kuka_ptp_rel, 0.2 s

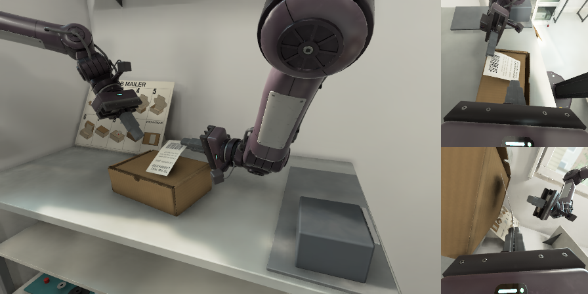R joints 43 31 -92 52 14 65 -60, 513 -50 916, 10 100 0, -42 5 91, 0. L joints 53 45 -76 93 -55 8 32, 449 55 945, -6 -64 -76, -100 10 0, 0. Torso joints 861. Base. Camera -14 -390 1123, 86 39 -33, 42 -91 0

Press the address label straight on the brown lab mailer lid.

R: PTP_REL {A1 -1.09, A2 -3.73, A3 0.98, A4 -6.63, A5 -0.15, A6 3.02, A7 -0.42}
R: GRIP(0.3)
L: PTP_REL {A1 -1.95, A2 -4.87, A3 -1.54, A4 -3.69, A5 2.68, A6 -2.53, A7 -0.97}
L: GRIP(0.7)
